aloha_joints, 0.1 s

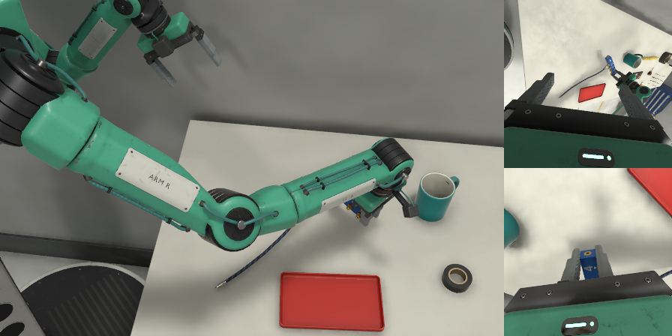R joints 37 33 -20 51 42 -85 79, 655 -500 65, -1 8 -100, -100 -8 0, 25. L joints 24 -8 -43 120 14 -109 103, 462 -108 335, 34 -40 -85, 65 -55 53, 110. Torso joints 888. Camera -45 -996 1214, 38 52 -77, 79 -61 -1
[0.426, -0.138, -0.754, 2.088, 0.239, -1.908, 1.793, 1.00, 0.645, 0.572, -0.352, 0.895, 0.741, -1.488, 1.374, 0.22, 0.888]

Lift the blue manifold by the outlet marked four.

[0.426, -0.138, -0.754, 2.089, 0.239, -1.908, 1.793, 1.00, 0.641, 0.575, -0.347, 0.917, 0.752, -1.511, 1.375, 0.00, 0.888]
